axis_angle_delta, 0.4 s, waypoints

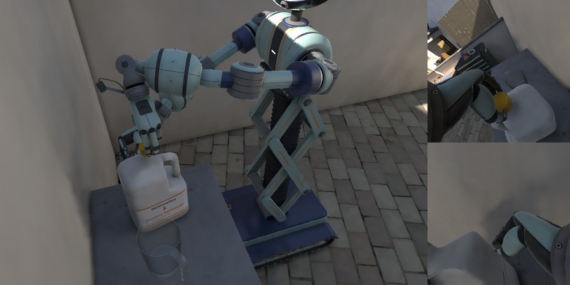R 732 249 177, 18 92 -35, 98 -19 1, 0, tips 14 39 123, 21 48 125, 4 49 125, -12 51 122. L 671 343 301, 0 0 -100, 20 -98 0, 40, tips 14 -18 124, 24 -73 125, 6 -72 125, -10 -43 56. Camera 694 1029 902, -22 -71 -67, -95 31 -1

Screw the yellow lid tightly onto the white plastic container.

right position: 0.0 0.0 0.0; thumb: 0.0 0.3 -0.1; index: 0.1 0.1 0.0; middle: 0.0 0.0 -0.1; ring: 0.0 0.1 0.0
left position: -0.2 -0.2 -0.2; rotation: 0.92 0.38 -0.08 0.2; gripper: 2.5; thumb: 0.1 -2.1 -0.4; index: -0.1 1.0 -0.2; middle: 0.0 1.0 -0.2; ring: 0.0 0.1 0.0
